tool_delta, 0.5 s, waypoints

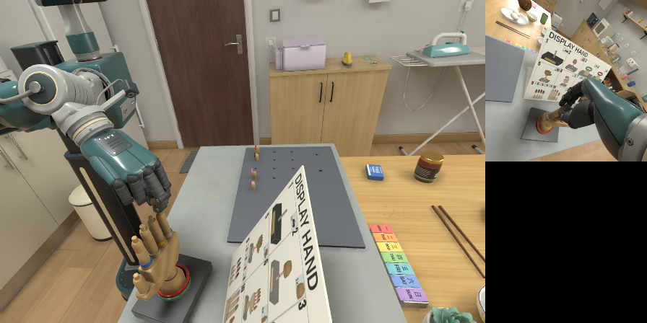R -177 282 319, 8 100 -3, 84 -8 -54, 8, tips 15 35 124, 24 56 125, 6 59 125, -10 42 57, -21 42 52. Base. Camera 513, -5 55 83, 100 9 0

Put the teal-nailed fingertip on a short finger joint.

R499500506500500500492t500505499i499496499m500497499r500500500l500500500 B500500500
